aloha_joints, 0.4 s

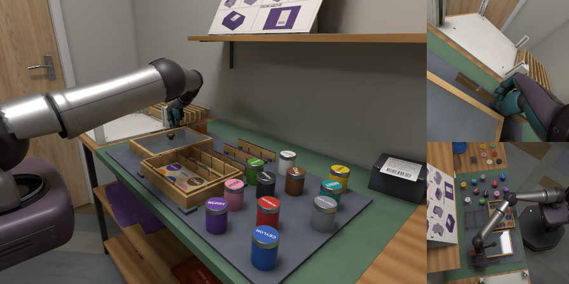R joints -2 80 68 46 -36 58 -58, 637 367 42, 0 0 -100, -2 100 0, 1, tips 15 39 124, 21 55 125, 4 55 125, -10 40 66, -21 39 60. Torso joints 603. Base. Camera 93 -549 394, 59 72 -37, 77 -64 -1
[-0.031, 1.391, 1.187, 0.806, -0.633, 1.020, -1.005, 0.01, 0.015, 0.039, 0.124, 0.021, 0.055, 0.125, 0.004, 0.055, 0.125, -0.010, 0.040, 0.066, -0.021, 0.039, 0.060, 0.603, 0.000, 0.000, 0.000]

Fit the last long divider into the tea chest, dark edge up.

[-0.031, 1.337, 1.197, 0.798, -0.613, 1.067, -0.984, 0.00, 0.015, 0.048, 0.122, 0.021, 0.049, 0.124, 0.005, 0.050, 0.123, -0.010, 0.040, 0.066, -0.021, 0.039, 0.060, 0.603, 0.000, 0.000, 0.000]
